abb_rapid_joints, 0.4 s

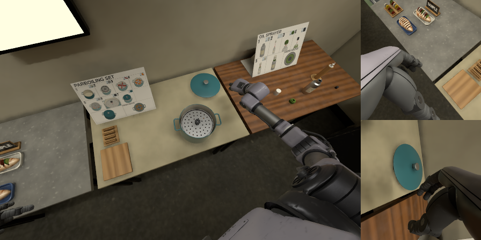R joints -10 46 85 24 -36 -19, 438 -631 177, 9 -54 -84, 96 27 -7, 52, tips 14 13 124, 24 80 125, 5 81 125, -11 40 66, -27 37 59. L joints -11 99 134 73 -66 118, 425 386 446, 3 -51 -86, -47 -77 44, 96, tips 15 12 123, 26 -105 124, 5 -106 125, -16 -106 122, -40 -102 103. Torso joints 693. Base. Head -35 66. Camera 208 -34 933, 33 -23 -91, -57 -82 0
T_ROB_R: MoveAbsJ [-9.6,45.7,85.2,23.9,-36.2,-18.6], vmax, fine, tool0;
T_ROB_R: g_MoveTo 52.1;
T_ROB_R: Set_thumb [14.5,13.3,123.9];
T_ROB_R: Set_index [23.5,80.4,125.4];
T_ROB_R: Set_middle [5.0,80.5,125.1];
T_ROB_R: Set_ring [-11.3,39.8,65.9];
T_ROB_R: Set_little [-27.0,37.3,59.4];
T_ROB_L: MoveAbsJ [-10.7,99.1,134.4,72.7,-66.2,118.3], vmax, fine, tool0;
T_ROB_L: g_MoveTo 96.0;
T_ROB_L: Set_thumb [15.0,12.0,123.1];
T_ROB_L: Set_index [25.9,-105.5,124.4];
T_ROB_L: Set_middle [5.0,-106.2,125.3];
T_ROB_L: Set_ring [-16.1,-106.4,121.7];
T_ROB_L: Set_little [-39.7,-102.0,103.2];
Set_torso [693.0];
Set_base [0.0,0.0,0.0];
Set_head [-35.1,66.0];

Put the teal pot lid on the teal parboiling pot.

T_ROB_R: MoveAbsJ [-9.7,45.6,85.3,23.8,-36.3,-18.5], vmax, fine, tool0;
T_ROB_R: Set_thumb [14.6,13.3,123.9];
T_ROB_R: Set_index [23.7,80.5,125.5];
T_ROB_R: Set_ring [-11.6,40.6,65.3];
T_ROB_R: Set_little [-27.3,37.5,59.1];
T_ROB_L: MoveAbsJ [-10.2,98.3,134.4,72.6,-67.2,117.9], vmax, fine, tool0;
T_ROB_L: Set_thumb [15.0,11.9,123.1];
T_ROB_L: Set_index [25.9,-105.4,124.4];
Set_base [76.3,-54.4,8.9];
